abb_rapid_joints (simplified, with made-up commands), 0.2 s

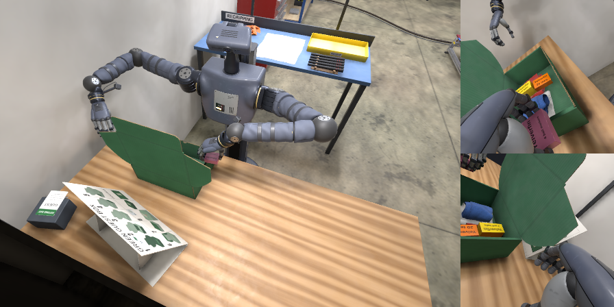R joints 65 102 -61 102 132 -58 -51, 432 -458 191, 15 14 -98, 72 66 21, 64, tips 15 8 124, 21 86 125, 4 86 125, -13 87 122, -28 89 109. L joints 114 44 -108 127 108 -41 -8, 374 35 162, 0 -2 -100, -10 100 -2, 55, tips 15 -10 124, 21 -81 126, 4 -80 125, -13 -80 122, -28 -76 109. Torso joints 612. Base. Camera 970 329 962, -61 -21 -76, -35 93 2
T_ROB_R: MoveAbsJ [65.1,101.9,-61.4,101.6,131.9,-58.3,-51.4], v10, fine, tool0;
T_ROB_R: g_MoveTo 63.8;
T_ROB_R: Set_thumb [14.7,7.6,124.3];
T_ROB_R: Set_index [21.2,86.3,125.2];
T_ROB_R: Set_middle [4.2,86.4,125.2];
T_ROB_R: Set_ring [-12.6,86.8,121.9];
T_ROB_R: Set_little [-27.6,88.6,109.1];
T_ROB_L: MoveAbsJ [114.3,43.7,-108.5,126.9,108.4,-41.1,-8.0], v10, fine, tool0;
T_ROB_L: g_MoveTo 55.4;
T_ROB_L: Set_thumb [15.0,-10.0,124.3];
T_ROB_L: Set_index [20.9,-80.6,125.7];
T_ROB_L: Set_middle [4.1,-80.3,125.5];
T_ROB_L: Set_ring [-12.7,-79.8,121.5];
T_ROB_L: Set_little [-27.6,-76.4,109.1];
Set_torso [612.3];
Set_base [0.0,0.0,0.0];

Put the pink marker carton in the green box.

T_ROB_R: MoveAbsJ [65.1,101.9,-61.6,101.5,132.0,-58.3,-51.5], v10, fine, tool0;
T_ROB_R: Set_thumb [14.6,7.7,124.3];
T_ROB_R: Set_index [21.1,86.6,125.2];
T_ROB_R: Set_middle [4.3,86.6,125.2];
T_ROB_R: Set_ring [-12.6,87.2,121.9];
T_ROB_L: MoveAbsJ [113.8,36.1,-108.2,125.9,106.1,-37.7,-3.7], v300, fine, tool0;
T_ROB_L: g_MoveTo 40.0;
T_ROB_L: Set_thumb [15.0,-23.2,123.3];
T_ROB_L: Set_index [20.7,-73.4,125.2];
T_ROB_L: Set_middle [3.8,-75.3,124.2];
T_ROB_L: Set_ring [-12.3,-77.2,121.8];
T_ROB_L: Set_little [-27.6,-76.3,109.1];
Set_base [0.2,0.0,0.0];
